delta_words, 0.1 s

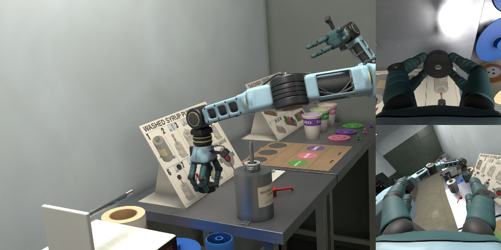R 485 133 1768, -60 7 -79, -70 44 57, 112, tips 19 -66 131, 19 66 131, -19 66 131, -19 -66 131. L 10 518 1462, -1 100 0, -59 0 -81, 37, tips 19 26 130, 19 -27 131, -19 -28 131, -19 27 131. Base. Camera 1389, -2 21 98, 100 9 0

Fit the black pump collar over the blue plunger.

R right 0 L right 15 up 46 near 13 ccw 11 close 15t500487497i500522493m500522493r500478493 B500500500
